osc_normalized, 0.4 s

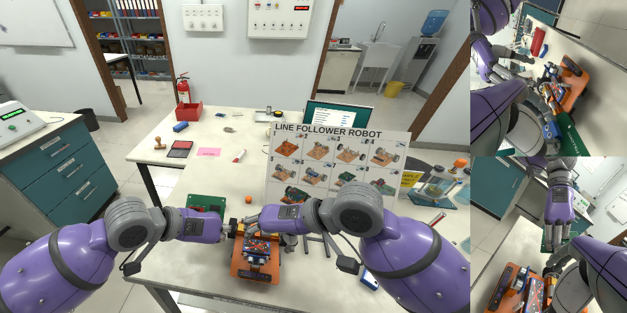R 364 -129 124, 11 7 -99, 49 86 12, 80, tips 15 -1 124, 24 95 125, 6 94 126, -10 40 66. L 429 1 108, 57 -19 -80, 31 95 0, 21, tips 15 -30 124, 24 -66 125, 6 -65 125, -10 -43 56. Base. Camera 148 -14 560, 78 -13 -61, -16 -99 0

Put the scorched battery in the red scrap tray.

[0.133, 0.086, -0.119, -0.259, -0.185, 0.253, -0.67, 0.000, 0.000, 0.000, 0.000, 0.000, 0.000, 0.000, 0.000, 0.000, 0.000, 0.000, 0.000, 0.046, 0.144, -0.057, -0.059, -0.172, -0.010, 0.88, 0.000, 0.000, 0.000, 0.000, 0.000, 0.000, 0.000, 0.000, 0.000, 0.000, 0.000, 0.000, 0.000, 0.000, 0.000]
